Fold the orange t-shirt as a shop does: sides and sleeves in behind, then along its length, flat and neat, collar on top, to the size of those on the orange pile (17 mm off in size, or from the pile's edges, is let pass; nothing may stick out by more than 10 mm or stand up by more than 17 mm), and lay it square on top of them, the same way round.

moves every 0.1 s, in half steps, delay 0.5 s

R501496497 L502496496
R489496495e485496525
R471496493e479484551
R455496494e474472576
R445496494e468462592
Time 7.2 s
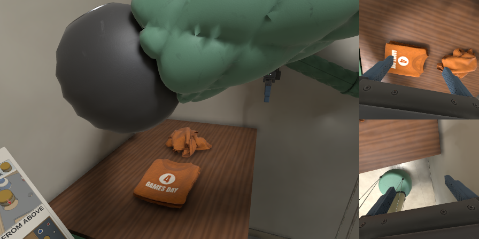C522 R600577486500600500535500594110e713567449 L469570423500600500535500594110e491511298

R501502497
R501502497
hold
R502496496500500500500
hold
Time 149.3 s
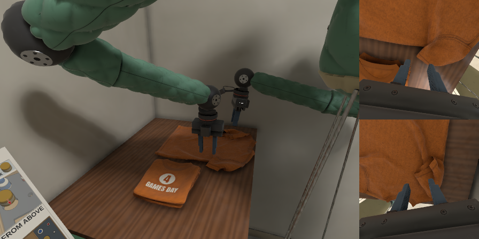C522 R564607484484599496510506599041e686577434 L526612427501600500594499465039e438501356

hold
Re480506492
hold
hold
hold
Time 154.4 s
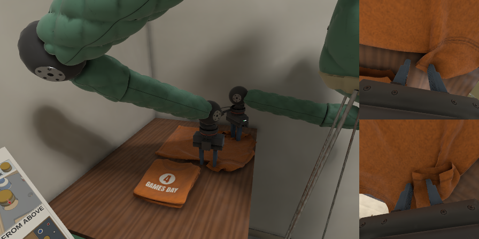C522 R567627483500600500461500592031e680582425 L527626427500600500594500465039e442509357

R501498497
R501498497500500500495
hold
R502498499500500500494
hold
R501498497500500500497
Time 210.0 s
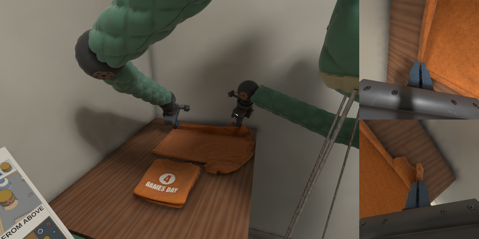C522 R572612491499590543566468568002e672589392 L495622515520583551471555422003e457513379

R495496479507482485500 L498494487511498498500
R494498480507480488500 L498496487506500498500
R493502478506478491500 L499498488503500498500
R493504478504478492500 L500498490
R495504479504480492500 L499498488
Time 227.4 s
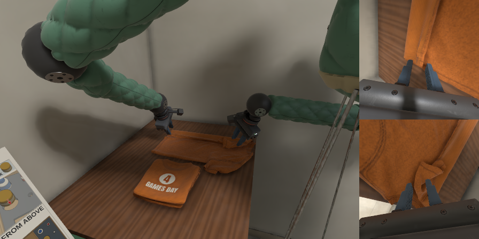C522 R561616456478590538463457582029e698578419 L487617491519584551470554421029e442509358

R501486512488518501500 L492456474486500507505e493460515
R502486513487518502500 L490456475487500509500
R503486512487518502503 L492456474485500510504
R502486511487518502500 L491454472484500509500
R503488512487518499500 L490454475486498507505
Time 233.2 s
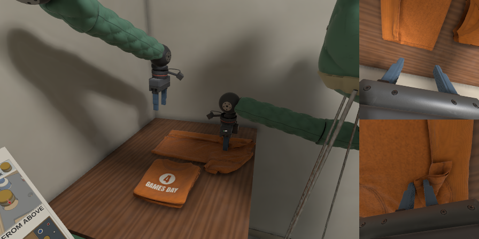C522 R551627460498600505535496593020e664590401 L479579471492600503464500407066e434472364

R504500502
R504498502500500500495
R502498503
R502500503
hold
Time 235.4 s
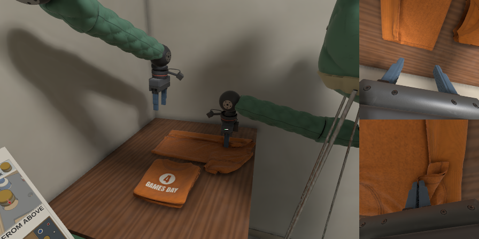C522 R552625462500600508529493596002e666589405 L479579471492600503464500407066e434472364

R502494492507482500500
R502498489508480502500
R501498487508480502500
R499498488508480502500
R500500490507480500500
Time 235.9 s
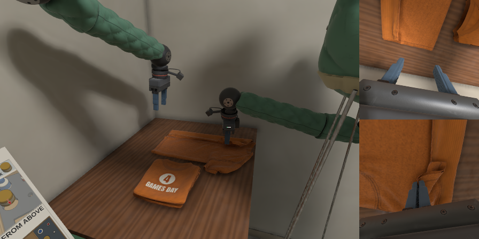C522 R552621461502599514515486598002e668588410 L479579471492600503464500407066e434472364

R501500487507480500500
R502498489508480502500
R502498489508480502500
R500498490508480502500
R499498488507480500500
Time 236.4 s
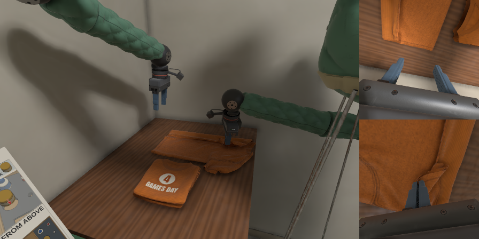C522 R552620459498598521498479598002e674586415 L479579471492600503464500407066e434472364

R500498490506482501500
R502498492504488502500
hold
hold
hold
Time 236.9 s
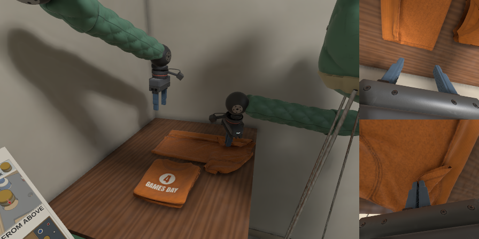C522 R552621456493596528480472594002e679584419 L479579471492600503465500407066e434472364

hold
hold
hold
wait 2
R499500496503498501500
R497502492506496501500
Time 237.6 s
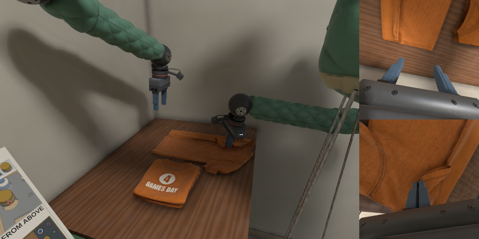C522 R552621455490595530472469591002e682582421 L479579471492600503464500407066e434472364

R497502492506494501500
R497502492506494501500
R497502492507494503500
R497502492507494503500
R497502492506494501500
R497502492506496501500
R497502492506496501500
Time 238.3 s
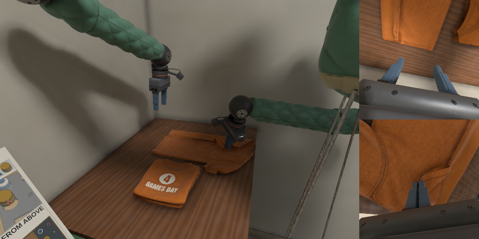C522 R551621454488594532469466589002e682582421 L479579471492600503464500407066e434472364

R497502492507494503500
R497500492507494503500
R499500491504496502500
R498500494
R501500497501498502500
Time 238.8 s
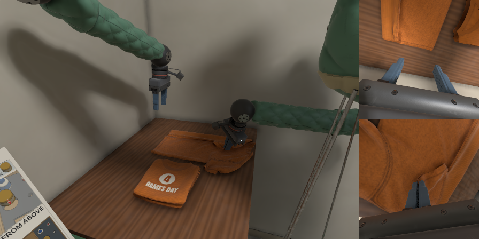C522 R550623452485592537466460585002e683582422 L479579471492600503465500407066e434472364

hold
hold
hold
hold
R502502499503500501500
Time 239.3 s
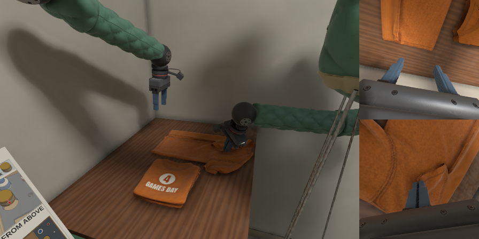C522 R549623450483590540463457582002e684582422 L479579471492600503464500407066e434472364

R503506501
R504508502504500502500
R502508503504500502510
R500504500504500502507
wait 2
R502496499500500500507
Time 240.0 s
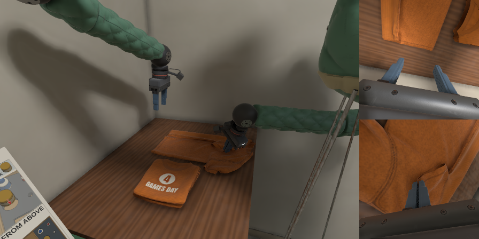C522 R549624450482589541463455581002e685581422 L479579471492600503464500407066e434472364

hold
R502498499
hold
R502496496500500500503
R503488491
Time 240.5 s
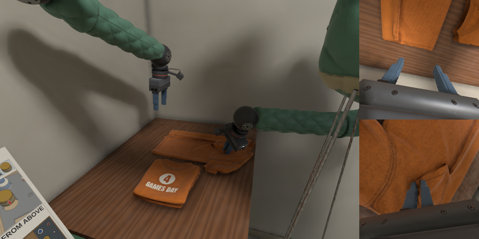C522 R549626451481588543464453580009e686581421 L479579471492600503465500407066e434472364

R505482487500500500503
R506478484
R506478484
R502486489
R502494496
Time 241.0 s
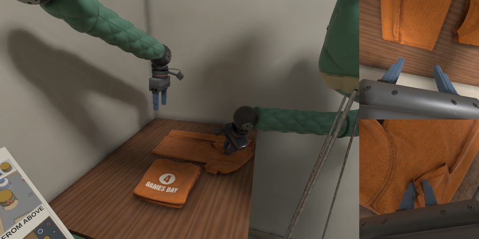C522 R549626451481588543464453580019e686581421 L479579471492600503465500407066e434472364

hold
hold
R498488489494510499504 L502510492500500500497
R493476478487518499507 L500524486502500499500
R489470474484522501500 L498532482
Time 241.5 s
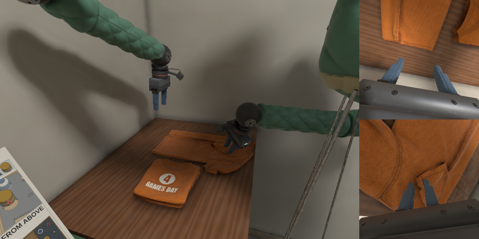C522 R550621447481588543464453581022e687581420 L479579471492600503464500407066e434472364

R489470474484524501506 L496532483501500497494
R493472476484522499500 L497530485e504518502
R493474476484522499500 L497530485
R489486476487524502500 L500530486501500497500
R485496474488524503500 L500530486501500497495
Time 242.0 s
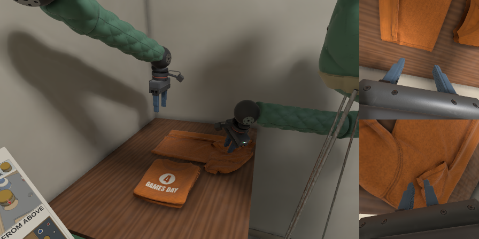C522 R550620446483590541467456584022e684583417 L479581470492600503465500407063e434474363

R484500472489524502500e455514448 L497530485
R482500471491526504500 L497530485501500497500
R482500474492526503500 L497530485
R484502472491524501503 L497530485499500498495
R485502474489524502500 L498528487
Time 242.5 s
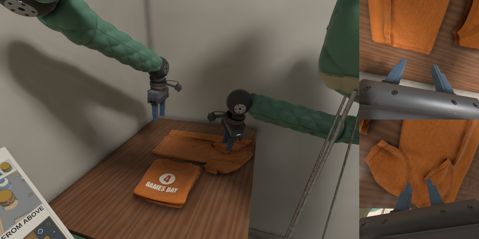C522 R546613439491595529489470595033e674587406 L477591466495600503465501406057e434478361

R485500474491524504500 L500530486502500499497
R482500474491524504500 L500532486501500497500
R483500475491524504500 L500530486501500497497e504518499
R484500472489526502500 L498528487
R484500472489526502500 L498530487
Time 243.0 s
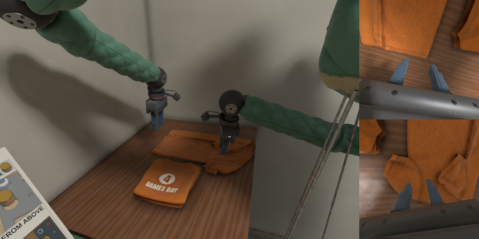C522 R541613431494597522513479597033e664590392 L476600462497600503465502406047e434484358

R485500474491524504500 L500530486499500498500
R485502474491524504500 L500530486501500497495
R484502472491524504500 L500530486501500497500
R485500474491522504500 L498528487
R493498486494514502500 L500514493
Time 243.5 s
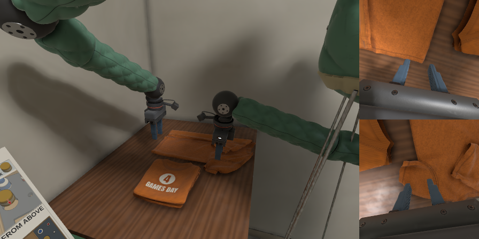C522 R536614424496599513536489593036e655591378 L475609458499600504465503407041e434488356

hold
hold
R503498501
hold
L502498499
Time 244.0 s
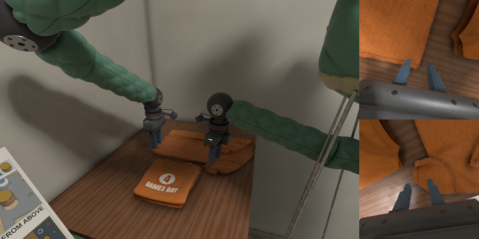C522 R531615417494600505556499583036e647589365 L474618454501600504465504407036e435494354

R502502499 L502500499
R499508498500502500500 L502504499
R499514498501502497500 L503508498
R498516501501502497500 L503510498
R498516501501502497500 L503510501
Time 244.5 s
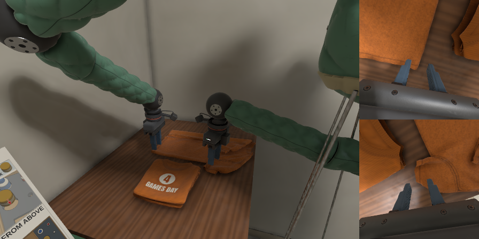C522 R530615417494600504558500581036e646589364 L474619454501600504465504407036e435494354

R500514500 L503510501
R500514500501502497500 L502510499
R498514501 L502510499
R497514499502502499500 L502508499499500498500
R499516498501502497500 L503508498e507506510
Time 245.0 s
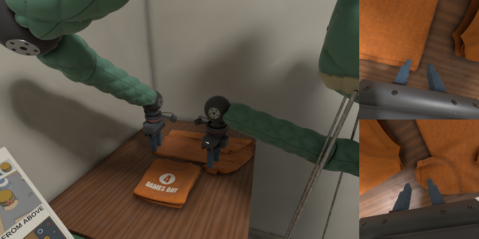C522 R530618416496600504559499581036e645589364 L474621454501600504465504407036e435495354

R500512500499502498500 L502506499
hold
hold
hold
hold
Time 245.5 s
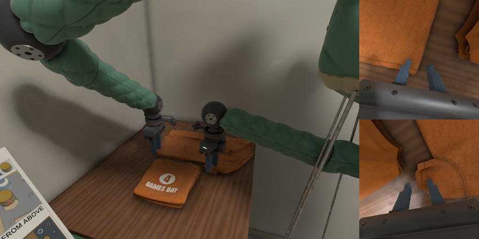C522 R528623417498600505561497580036e644589364 L473624454502600503465504406036e436498355

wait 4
L504498499
R503498501
R503500501 L503500501
R503502501 L502502499
R503502501 L502502499
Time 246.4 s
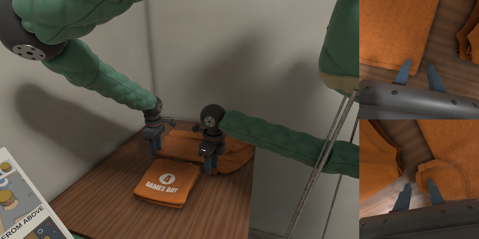C522 R528625417499600505561497579036e643589364 L473626454502600503465503406036e437498355

R503502501 L503500501
L503500501
R502502499 L504502499
L503502498
R503500501
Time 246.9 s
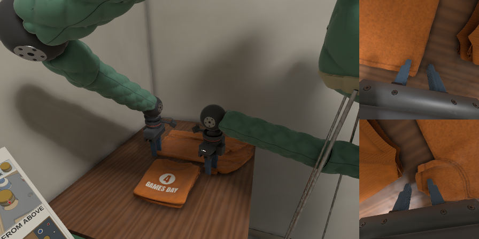C522 R528625417499600505561497579036e643589364 L473626454502600503465503407036e437498356

R503500501 L502500499
R503502501 L503502501
R503500501500500500494 L504502502500500500495
R504498502 L504502502
R505498504500500500489 L505500504501500502490
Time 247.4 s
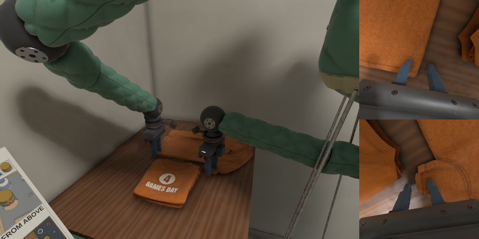C522 R528626417499600505561497579036e644589364 L473628454502600503465503406036e437499356

R507498503 L505500504
R505498504500500500484 L505500504500500500495
R505498504 L505500504
R505498504501500502495 L505502504498500501494
R505498504 L505500504
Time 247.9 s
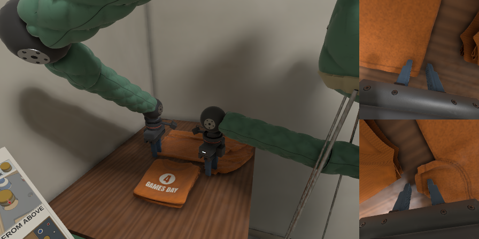C522 R528627417500600505561497579036e644589364 L474628454502600503465504407027e438500356

R506500505500500500495 L505500504500500500495
R506500505 L503502505
R505502504500500500497 L503500505500500500497
R505502504 L505500504
R505502504500500500495 L505502504498500501495
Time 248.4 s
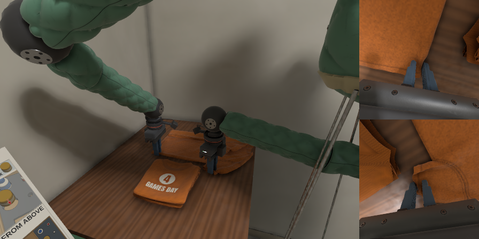C522 R529627418499600505561496579015e644589364 L474628456501600503465504406015e438500357

R505500504 L506500505
R507500503 L505500504500500500500
R504502502
hold
hold
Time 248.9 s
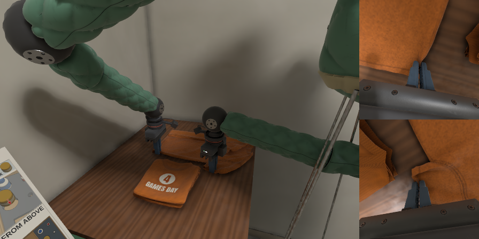C522 R530628419499600505561496579002e645589365 L474628457502600503465504406003e438500358

hold
R503500501
hold
hold
hold
hold
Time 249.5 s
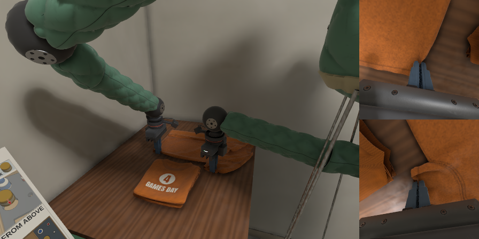C522 R531628420500600505561496579002e645589365 L475628457502600503465504406003e439500359

R504496502497500502500 L503500501497500502500
R506492505495498503500 L503496501492500503500
R506490505495498506500 L503494501491500504500
R506486508495498506500 L503494501491500504500
R507484507493496505500 L503490501491500504500
R507484507492496506500 L502490499491500504500
R506484508492496506500 L502490499489500505500
R506484508492496506500 L502490499487500506500
R507484510493498507500 L503488501487500506500
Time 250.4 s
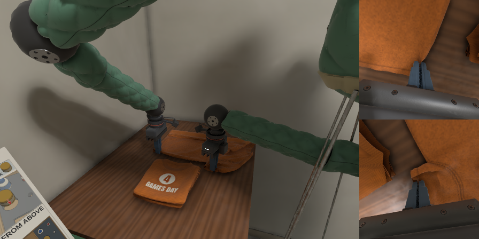C522 R531627421497600502560500580002e646589365 L475628458500600499465499406003e440500361

R507484510491496508500 L503490501487500506500
R507486514490496507500 L502492503486500505500
R509488516492494506500 L505492507486500505500
R507490514492494506500 L506492508487500506500
R510490515492494506500 L506492508487500506500
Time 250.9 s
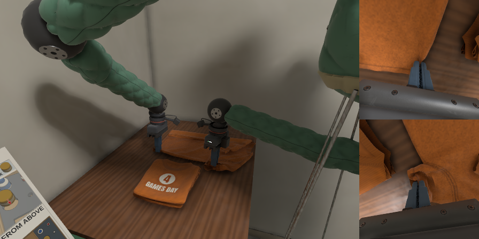C522 R532623423492600494557509581002e646590367 L475626458496599489465488407003e442498367

R510488515491494504500 L506492508485500506500
R509488516489492505500 L505492507485500506500
R509490516490492507500 L506492508485500506500
R510490518490494507500 L504492509486500507500
R510488518492494506500 L506494508486500507500
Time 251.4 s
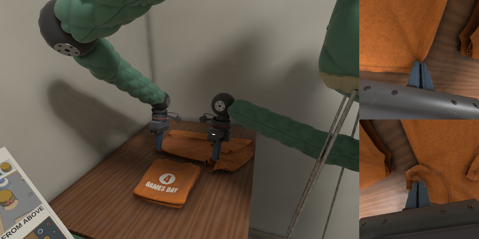C522 R533620427487598486553519583002e647590369 L475625459491597477466476409003e446498374

R510488518492492506500 L506494508485500506500e537508543
R511492519489492505500 L507494510485500506500
R511494524489492505500 L506492513485500506500
R513494525489492505500 L506494513486500507500
R513492525489492505500 L507494514487500506500
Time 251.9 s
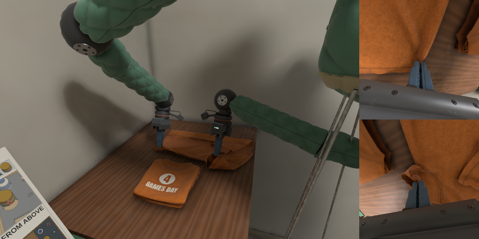C522 R535618431483596477547528584002e647590373 L476624461487593465467463413003e452499383

R511494524489492505500 L506496513486500505500
R510494522489490505500e499502552 L506496513485500506500
R509494523489490505500e514502570 L507496510486500507500
R511494526489492505500e523498579 L508494512487500506500
R513498525491492504500e525496580 L507494514492500503500
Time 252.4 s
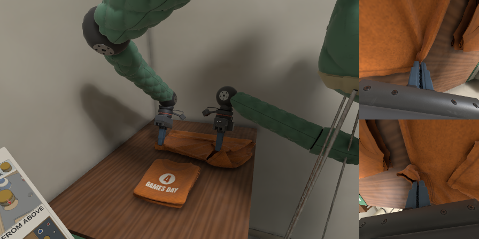C522 R538616437481592467539538584002e646591379 L477623464482586453470449419003e460500393

R512502528492490503500e524492585 L507496514
R512504528492488503500e524490585 L506500513
R511502526492490503500e523488583 L503500512
R510502525494490502500e521486580 L505500511
R510502525495490503500e518482580 L505498511
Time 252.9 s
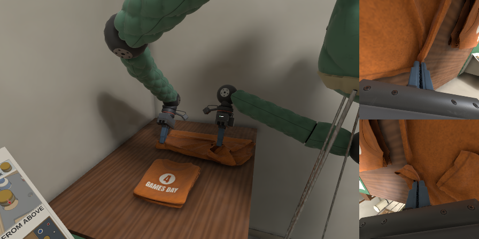C522 R540615444480587455530549582002e649591392 L478622468478577441473437427003e470503401

R510502522495490503500e513482569 L507500510
R510504522496490501500e506484559 L506500508
R508504519498492501500e500486553 L506500508
R508504519498492501500e502484552 L504500509502502499500
R507502517498492501500e499484549 L503500508
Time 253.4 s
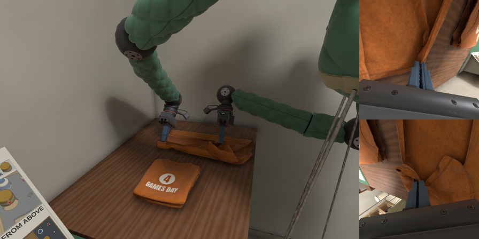C522 R544616453483583447521555581002e658588413 L480623473477577440473436428003e475505405

R507502517500494500500e499484544 L502498506503500501500
R505502507500496500500e494490531
hold
hold
hold
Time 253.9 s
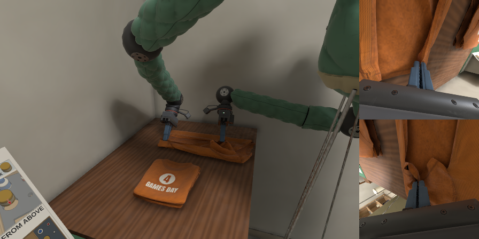C522 R546618459486581443513558580002e663584427 L481624476477577440473436428003e479506407

hold
hold
R498498497 L499496496
hold
hold
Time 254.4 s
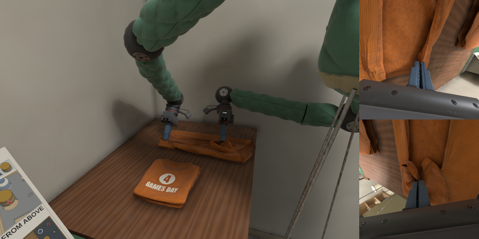C522 R547619461488581442510559580002e665582432 L482624478477578441473437427003e479506407

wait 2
R500498500e494494519 L499498498
R502498503502498499500e499490530 L500498500
R505498507e502486535 L500498500502500499500
R506500508e504486534 L501496502
R506500508503498501500e502484535 L500496500
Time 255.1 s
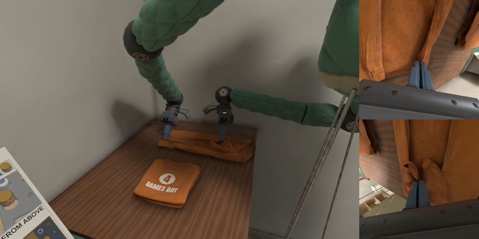C522 R547619461488581442510559580002e665582432 L482624477477578441473437427003e479506407

R506500508e502484535 L502498499
R507500510503498501500e502484535 L500498500
R506500508e501486533 L501498502502500499500
R505500511502498499500e495488525 L499496503
R504500509502498499500 L498496501
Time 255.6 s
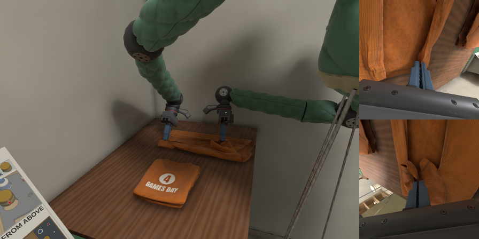C522 R548619463489581443510558581002e667580438 L481624478478578442473437427003e479507407

R505500507503498501500 L500498500
R505500507 L502498499
R505498507502500499500 L503496501502500499500
R505498507502500499500
L499498498
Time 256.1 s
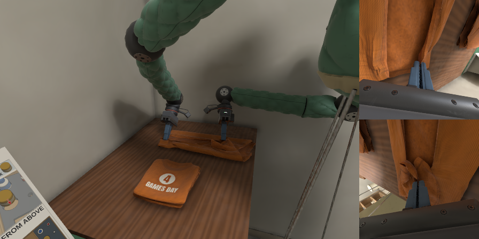C522 R549620466490582444509556582002e671576445 L482624479478578442472438427003e480507408

hold
hold
hold
hold
hold
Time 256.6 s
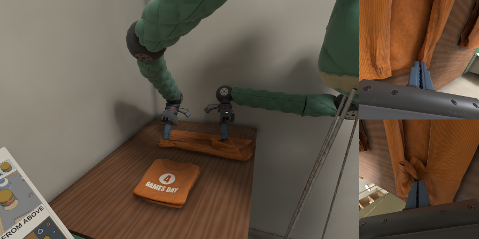C522 R550621469491583446508555583002e671575446 L482624480479579442472439426003e481507408

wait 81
Re479512487
Re467524462
Re458530449
R499496496502498499500e454528447
Re452526448
R499498498e451524449
Re449522450
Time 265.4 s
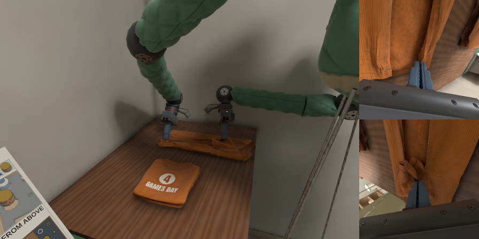C522 R550621469491583446508555583002e670576445 L482624480479579442472439426003e481507408

R501498497e450518455
Re462510473
hold
hold
hold
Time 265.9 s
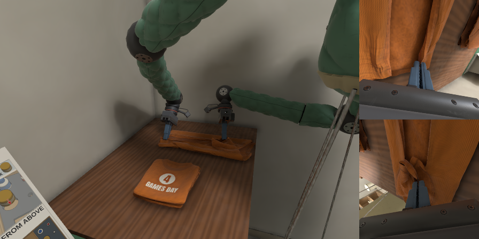C522 R550621469491584446508555583002e661584429 L482624480479579442472439426003e481507408

hold
hold
R501500497e497496517
R502502499e504492524 L501498497
R504504499e509492528
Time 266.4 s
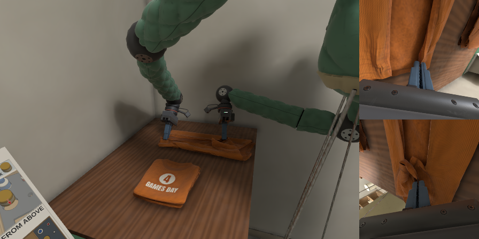C522 R550621469491584446508555583002e656587421 L482624480479579442472439426003e481507408

R504504499500500500510e508492526 L501500497500500500510
R502502499500500500506e501494519 L499498496500500500505
hold
hold
R501496497500500500508 L501498497500500500507
